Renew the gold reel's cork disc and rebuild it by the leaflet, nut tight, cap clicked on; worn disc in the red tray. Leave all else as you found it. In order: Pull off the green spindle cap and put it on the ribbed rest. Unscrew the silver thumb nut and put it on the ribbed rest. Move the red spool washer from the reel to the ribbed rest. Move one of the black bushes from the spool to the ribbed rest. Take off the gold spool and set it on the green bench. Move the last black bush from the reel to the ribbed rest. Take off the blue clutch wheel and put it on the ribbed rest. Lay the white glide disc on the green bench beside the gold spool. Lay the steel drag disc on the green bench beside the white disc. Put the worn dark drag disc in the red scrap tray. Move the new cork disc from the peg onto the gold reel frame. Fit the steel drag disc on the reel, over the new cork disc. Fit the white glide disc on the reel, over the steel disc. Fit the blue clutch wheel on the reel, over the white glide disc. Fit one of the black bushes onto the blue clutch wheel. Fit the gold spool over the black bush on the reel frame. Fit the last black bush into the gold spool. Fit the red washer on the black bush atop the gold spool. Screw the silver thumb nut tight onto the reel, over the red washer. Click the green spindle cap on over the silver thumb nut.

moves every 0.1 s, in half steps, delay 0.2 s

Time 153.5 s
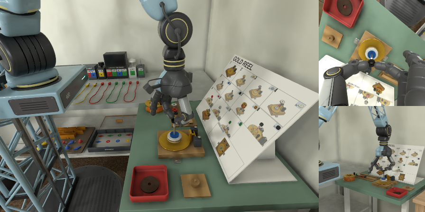C528 R508579371500600500449500586013t500480658i530594676m500516660r470595676e440417367

R500546500
R500546500
R500534500
R500522500
R500510500
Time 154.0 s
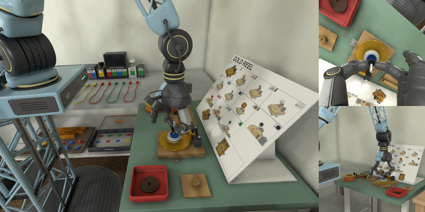C528 R508589370500600500449500586013t500480658i530594676m500516660r470595676e448422365

R500504500
R500502500
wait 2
Rt500502499m500497499
R500500500t500500499m500499500
Rt500499500m500501500
R500496500
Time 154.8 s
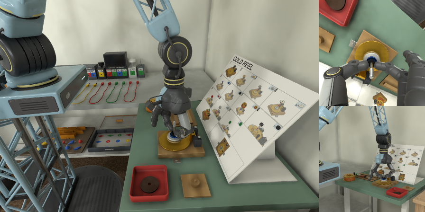C528 R508591371500600500449500586013t500480658i530594676m500516660r470595676e449422365

R500480500t500498500m500502500
R500462500t500497500i500509496m500504500r500509496
R498444501t500494500i500519490m500507500r500519490
R497440504500498500500t500491500i500520489m500510500r500520489
R496450515500492500500t500489500i500517489m500511500r500518488
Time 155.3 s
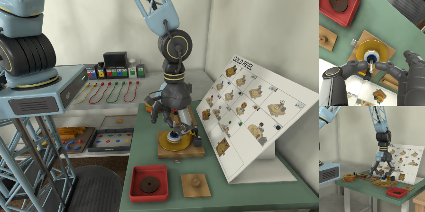C528 R508585371500600500449500586020t500477658i530602673m500520660r470602673e444419366

R492468530500486500500t500488502i500512490m500512501r500513490
R486484549499482503500t500487507i500510492m500512506r500509492
R482492564500478500500t500487512m500512511r500506495
R481498571500476500500t500489514m500509513
R479502572500476500500t500489512i500501499m500511512
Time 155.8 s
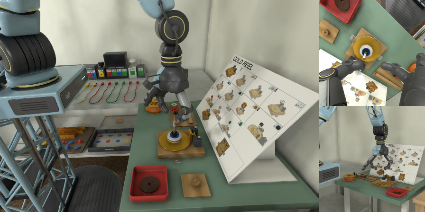C528 R506577380500600500439500579054t500461663i530624658m500537665r470623658e438414371

R479502572501478502500t500490508m500511508
R480502574501478502500t500489504m500512505
R479502572500476500500t500489501i500502498m500512502
R479504572500476500500t500488499m500512500
R479504572502478499500t500491499
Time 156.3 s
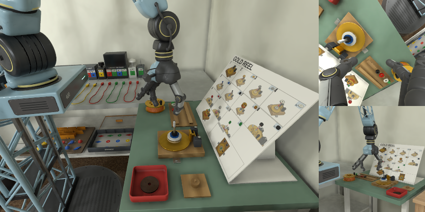C528 R501577398500600499424500565088t500444677i530623659m500555678r470624657e438413378

R481502571502478499500e506498530
R481502571501478502500t500497500e506498530
R479502575501476502500
R479504572501476502500
R479502572502476499500
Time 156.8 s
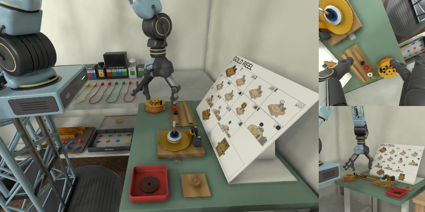C528 R495578416500600500412500548105t500435676i530623659m500563678r470624657e439412386

R479504572500478500500
R481508571500478500500
R483516566500476500500
R483520557502476499500
R488522539503482501500
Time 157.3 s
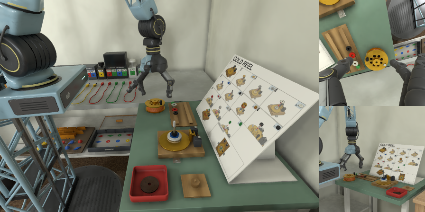C528 R490580434500600499404500529105t500434676i530623659m500563678r470624657e443414393

R493520521501490502500
R499516507500494500500
R499508503
hold
hold
